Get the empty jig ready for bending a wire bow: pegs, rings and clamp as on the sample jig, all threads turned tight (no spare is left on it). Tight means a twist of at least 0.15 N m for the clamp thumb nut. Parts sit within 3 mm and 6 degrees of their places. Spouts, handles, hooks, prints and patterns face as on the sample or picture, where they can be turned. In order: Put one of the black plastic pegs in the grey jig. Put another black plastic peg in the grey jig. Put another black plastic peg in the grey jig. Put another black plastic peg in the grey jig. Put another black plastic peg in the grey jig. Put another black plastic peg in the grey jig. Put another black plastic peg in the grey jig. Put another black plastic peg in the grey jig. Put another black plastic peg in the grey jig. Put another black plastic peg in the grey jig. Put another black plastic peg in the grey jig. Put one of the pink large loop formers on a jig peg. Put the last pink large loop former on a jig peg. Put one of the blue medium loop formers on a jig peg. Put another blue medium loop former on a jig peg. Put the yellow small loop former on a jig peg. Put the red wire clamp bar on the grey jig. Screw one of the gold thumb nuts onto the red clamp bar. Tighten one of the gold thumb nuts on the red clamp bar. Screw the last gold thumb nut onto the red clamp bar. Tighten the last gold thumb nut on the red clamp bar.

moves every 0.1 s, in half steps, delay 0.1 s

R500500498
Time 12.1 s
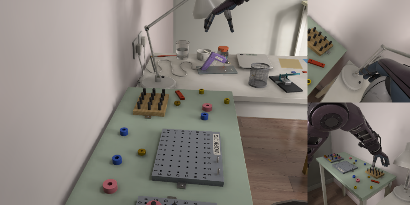C528 R563576542500600500402500519080t513490603i518589604m503590605r489590602l476588586e646504548

B501504500
B504513500
R499498494 B509526500
B513538500
B516547500
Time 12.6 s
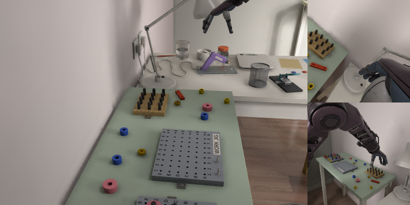C528 R560576536500600500402500519080t513490603i518589604m503590605r489590602l476588586e644504543

B518555500
B520559500
B520559500
B519557500
B517552500
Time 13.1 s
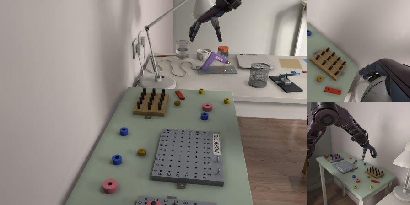C528 R542576505500600500402500519080t513490603i518589604m503590605r489590602l476588586e626504511

B515544500
B512533500
B507521500
B503509500
hold
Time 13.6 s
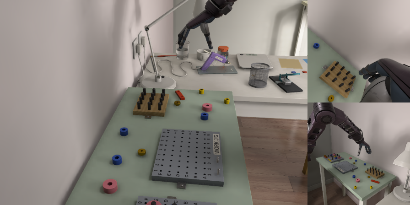C528 R533576490500600500402500519080t513490603i518589604m503590605r489590602l476588586e617504497

hold
hold
hold
hold
hold
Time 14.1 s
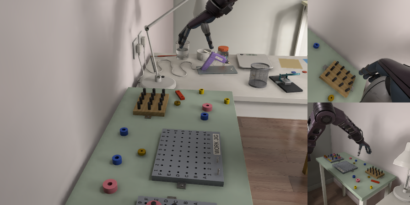C528 R534576491500600500402500519080t513490603i518589604m503590605r489590602l476588586e617504497

hold
hold
R500510498e500512502
R500524496e500526502
R500538498e500540502
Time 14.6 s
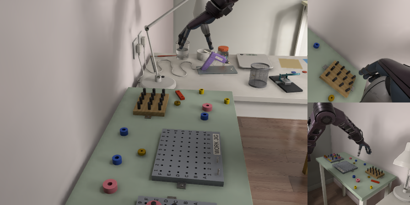C528 R534578491500600500402500519080t513490603i518589604m503590605r489590602l476588586e617506497

R500538498e502542500
R500530498e502534500
hold
hold
hold
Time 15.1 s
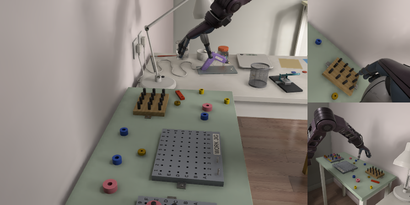C528 R534584491500600500402500519080t513490603i518589604m503590605r489590602l476588586e617512497

hold
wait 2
Ri499500500m500492500r500497501
Ri497500500m500471494r500480500l501490505
Ri496500500m501453476r501451484l504464503
Ri496500500m502458464r502449462l506447484
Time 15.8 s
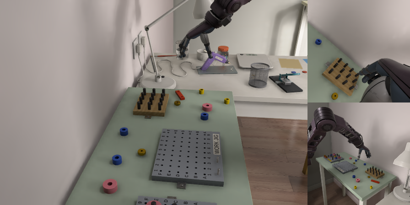C528 R534584491500600500402500519072t513490603i515589604m503561599r490567602l478575591e617512497

Rm502476467r502466457l505457462
Rr501490469l502481462
Rm500498493
Rm500499495l500501493
Rm500500496r500500498
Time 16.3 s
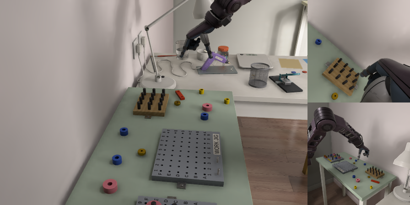C528 R534584491500600500402500519060t513489603i513588604m505537566r491533557l482533552e617512497

R502498500
R507496505500502500500
R512494513498506502500
R514492518499510504500
R519492524497512504500
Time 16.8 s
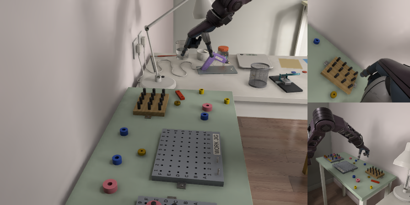C528 R536583493499600499403499523060t513489603i513588604m505537562r491533556l482533551e620513497

R524490529497514504500
R530492533495516505500
R534494534493516505500e551526518
R536496534489518505500e555536521
R538500532487518506500e557540519
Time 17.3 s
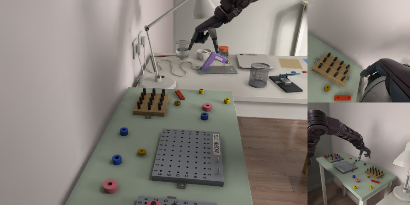C528 R543581501493600493407496536060t513489603i513588604m505537562r491533556l482533551e632518501

R537506526487518506500e555544518
R535512520485518506500e553552520
R532518512481516506500e549558520
R525524505479514507500e543564521
R518526496479510507500e535572522
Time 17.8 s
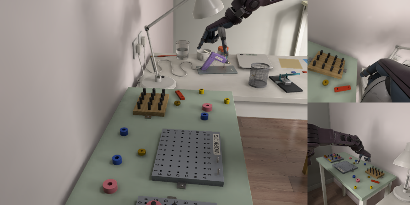C528 R552585506485597479413498549060t513489603i513588604m505537562r491533556l482533551e645531505

R510528485476506505500e523574521
R501530472476502505500e513576521
R491530461476500503500e501578522
R482526450478496503500e489576522
R475520443480490502500e472568520
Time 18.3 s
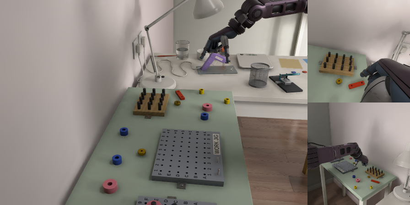C528 R551592498481590460414504551060t513489603i513588604m505537562r491533556l482533551e647550511

R470514435484486502500e464560519
R467508429488484501500e454550518
R465500426492482499500e448536516
R467494425498478498500e439524513
R469490427502478498500e439516510
